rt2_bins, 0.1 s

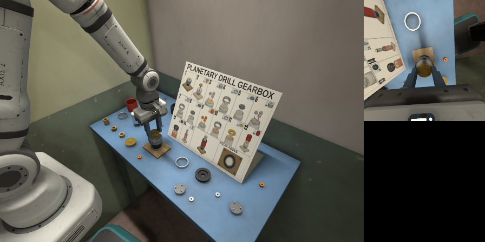R 445 -94 96, 0 0 -100, -95 32 0, 37. Base. Camera 35 -482 593, 66 42 -63, 51 -86 -3

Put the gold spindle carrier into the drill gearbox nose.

0 128 128 125 128 128 128 178 128 128 128
